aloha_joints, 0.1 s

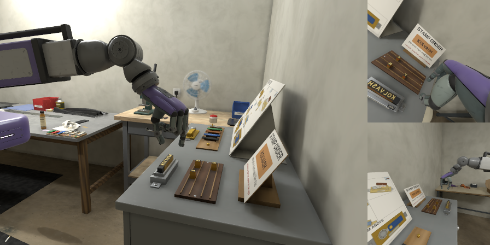R joints -14 99 51 -7 -62 11, 681 146 1082, 0 0 -100, 100 6 0, 17, tips 15 23 122, 15 73 123, 6 36 87, -9 31 78, -18 32 70. Torso joints 706. Base. Camera 870 -349 1260, -30 92 -24, 95 32 4
[-0.238, 1.725, 0.051, -0.120, -1.082, 0.195, 0.18, 0.015, 0.023, 0.122, 0.015, 0.073, 0.123, 0.006, 0.036, 0.087, -0.009, 0.031, 0.078, -0.018, 0.032, 0.070, 0.706, 0.000, 0.000, 0.000]

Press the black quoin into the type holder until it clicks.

[-0.230, 1.724, 0.052, -0.111, -1.080, 0.179, 0.18, 0.015, 0.022, 0.122, 0.015, 0.073, 0.123, 0.006, 0.037, 0.086, -0.009, 0.031, 0.078, -0.018, 0.032, 0.070, 0.706, 0.000, 0.000, 0.000]
